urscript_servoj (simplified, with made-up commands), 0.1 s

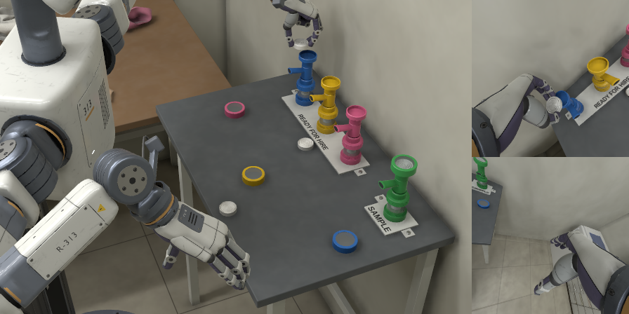R joints 114 89 -84 135 85 -86 47, 401 -330 319, 0 0 -100, 100 0 0, 96, tips 15 -12 123, 21 106 124, 4 106 125, -13 107 122, -28 104 102. L joints 102 93 -101 102 72 -59 31, 494 554 191, 0 -1 -100, -95 -31 1, 34, tips 15 -20 124, 23 -69 125, 6 -69 125, -9 -40 58, -21 -40 53. Torso joints 741. Base. Camera 561 -1046 1186, -11 74 -66, 99 14 -1
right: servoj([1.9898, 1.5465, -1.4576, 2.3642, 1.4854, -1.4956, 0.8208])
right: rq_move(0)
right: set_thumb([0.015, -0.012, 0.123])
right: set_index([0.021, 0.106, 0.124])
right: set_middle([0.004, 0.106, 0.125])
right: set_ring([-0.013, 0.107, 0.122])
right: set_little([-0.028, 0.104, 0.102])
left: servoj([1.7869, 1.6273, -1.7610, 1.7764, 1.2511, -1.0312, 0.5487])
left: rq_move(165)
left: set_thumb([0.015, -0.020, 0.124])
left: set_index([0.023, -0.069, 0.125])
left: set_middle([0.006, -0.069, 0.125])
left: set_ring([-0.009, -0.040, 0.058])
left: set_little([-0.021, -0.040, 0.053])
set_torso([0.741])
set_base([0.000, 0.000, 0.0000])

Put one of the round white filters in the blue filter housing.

right: servoj([1.9920, 1.5487, -1.4552, 2.3676, 1.4883, -1.4978, 0.8218])
left: servoj([1.7613, 1.5776, -1.7743, 1.7420, 1.2461, -0.9905, 0.5636])
left: rq_move(204)
left: set_thumb([0.017, -0.033, 0.122])
left: set_index([0.023, -0.062, 0.124])
left: set_middle([0.006, -0.064, 0.124])
left: set_ring([-0.009, -0.041, 0.057])
left: set_little([-0.021, -0.040, 0.052])
set_base([0.000, 0.000, 0.0002])
